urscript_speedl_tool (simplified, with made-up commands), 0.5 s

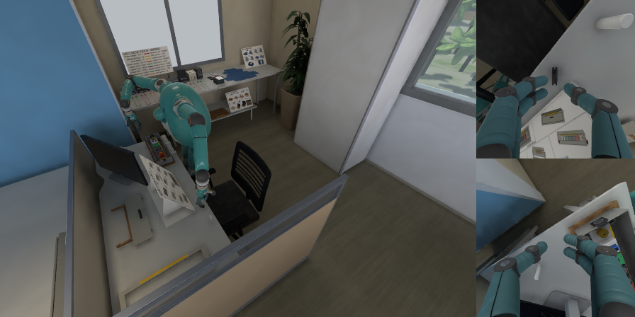R -914 923 1466, 0 100 0, 100 0 3, 25, tips 0 -22 146, 12 21 146, -12 20 146. L -245 989 739, -16 99 6, -35 0 -94, 24, tips 0 21 145, 12 -20 146, -12 -20 147. Base. Camera 1815, -2 66 75, 100 3 0

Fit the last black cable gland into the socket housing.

right: speedl(in_tool([0.000, 0.000, 0.000, 0.00, 0.00, 0.00]), a=5)
right: rq_move(206)
right: set_thumb([0.000, 0.000, 0.000])
right: set_index([0.000, 0.000, 0.000])
right: set_middle([0.000, 0.000, 0.000])
left: speedl(in_tool([0.002, 0.000, 0.003, 0.00, 0.01, -0.01]), a=5)
left: rq_move(206)
left: set_thumb([0.000, 0.000, 0.000])
left: set_index([0.000, 0.000, 0.000])
left: set_middle([0.000, 0.000, 0.000])
set_base([0.000, 0.000, 0.000])
